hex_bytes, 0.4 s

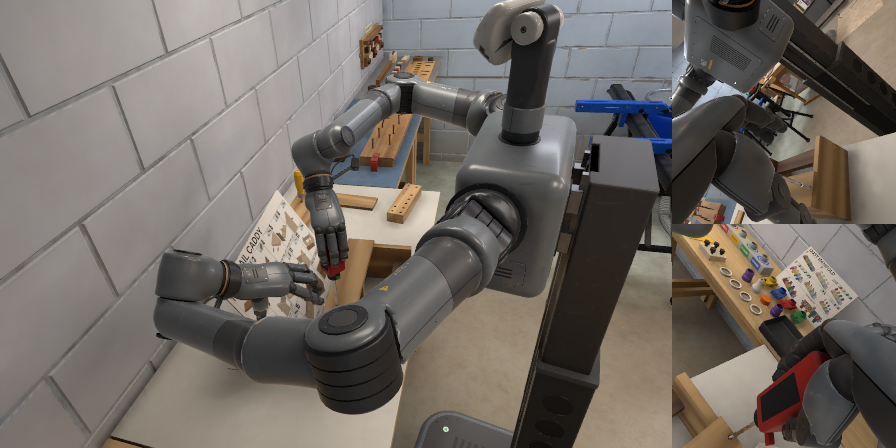R -46 586 745, 4 100 -9, 14 -9 -99, 31, tips -4 20 120, 25 62 123, 6 73 125, -14 68 122. L -138 592 600, 18 93 33, -94 26 -23, 96, tips 16 10 123, 29 -103 124, 6 -103 125, -18 -103 121. Base. Camera 892, -5 57 82, 100 8 0

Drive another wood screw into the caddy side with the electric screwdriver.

8047F7845800800800D4E800800800800800800800800800800800800800800800800800800004800800800800800800800800800800800800800800800
